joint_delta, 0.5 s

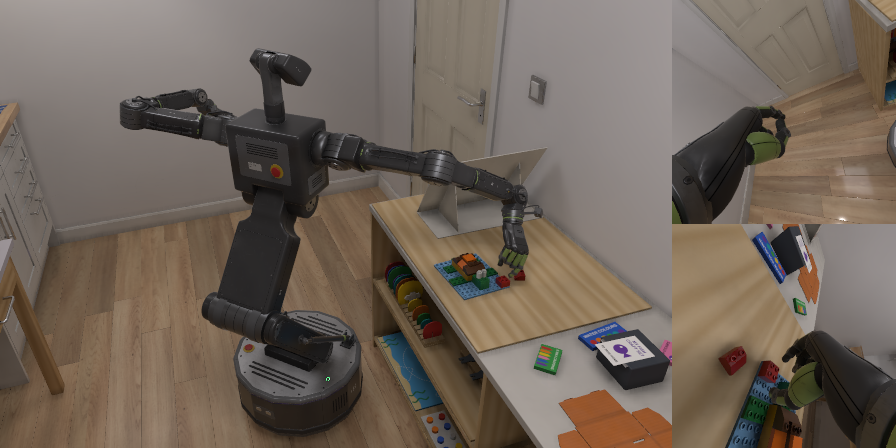R joints 42 94 -80 59 79 -87 97, 101 -751 68, -28 28 -92, -72 -69 0, 29, tips 14 16 125, 15 77 125, 6 44 74, -10 41 65, -21 40 59. L joints 66 125 -69 129 114 -46 -23, 276 421 233, 2 0 -100, -92 39 -1, 0, tips 33 -78 94, 29 -110 121, 5 -41 64, -9 -38 59, -22 -37 54. Torso joints 390. Base. Camera -1362 -1016 1118, 73 43 -52, 48 -87 -5

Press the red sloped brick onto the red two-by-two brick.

R538450564493399482491501t500499499i500500500m500500500r500499501l500500500 Lt500500501i500501500m500500500r500500500l500499501 B500500500
